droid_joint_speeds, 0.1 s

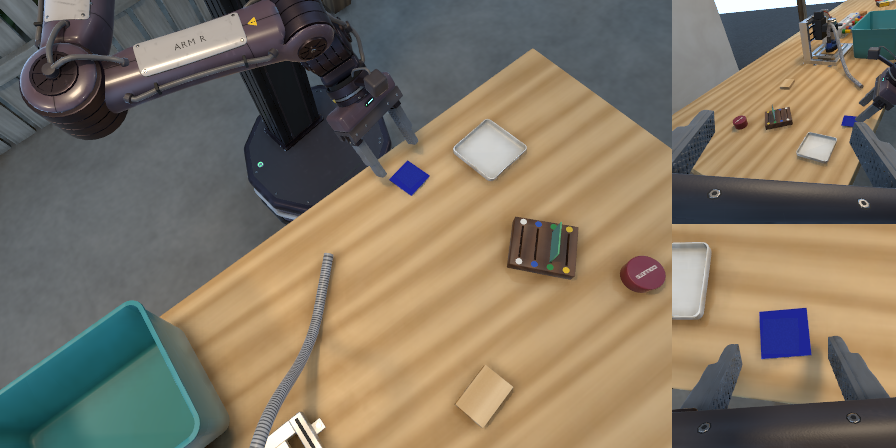R joints 73 44 -88 115 -65 -48 -36, 521 -113 51, 60 5 -80, 8 -100 0, 70. L joints -8 74 27 108 -47 40 -130, 512 286 324, 49 -85 -21, -86 -43 -28, 110. Torso joints 712. Camera 809 -380 682, -38 16 -91, 67 73 -15

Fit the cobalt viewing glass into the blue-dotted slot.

[0.01, -0.03, 0.00, -0.06, 0.00, 0.02, -0.05, 0.43, 0.00, 0.00, 0.00, 0.00, 0.00, 0.00, 0.00, 0.00, 0.000]
